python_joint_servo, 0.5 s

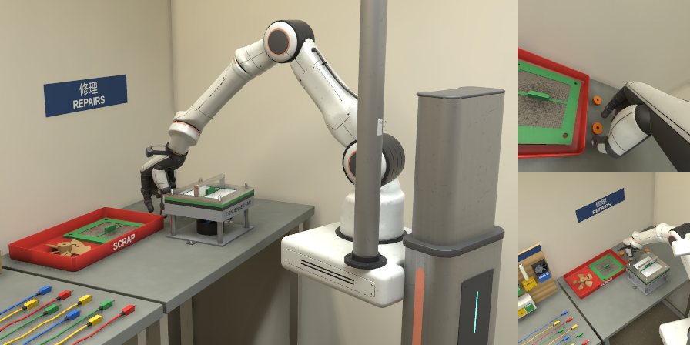R joints -17 35 97 -42 17 46, 737 186 43, 0 1 -100, 100 1 0, 29, tips 21 32 177, 21 102 178, 9 62 105, -14 57 94, -30 56 85. Torso joints 539. Base. Camera -953 1188 605, 75 -62 -23, -64 -77 0
arm.servo_j([-0.289, 0.603, 1.697, -0.741, 0.305, 0.796])
arm.gripper.move(0.029)
arm.move_thumb(0.021, 0.032, 0.177)
arm.move_index(0.021, 0.102, 0.178)
arm.move_middle(0.009, 0.062, 0.105)
arm.move_ring(-0.014, 0.057, 0.094)
arm.move_little(-0.030, 0.056, 0.085)
torso.move(0.539)
base.move(0.000, 0.000, 0.000)

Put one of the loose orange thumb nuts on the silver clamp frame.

arm.servo_j([-0.288, 0.632, 1.704, -0.825, 0.272, 0.898])
arm.gripper.move(0.014)
arm.move_thumb(0.021, 0.042, 0.177)
arm.move_index(0.022, 0.092, 0.179)
arm.move_ring(-0.014, 0.057, 0.093)
arm.move_little(-0.030, 0.056, 0.084)
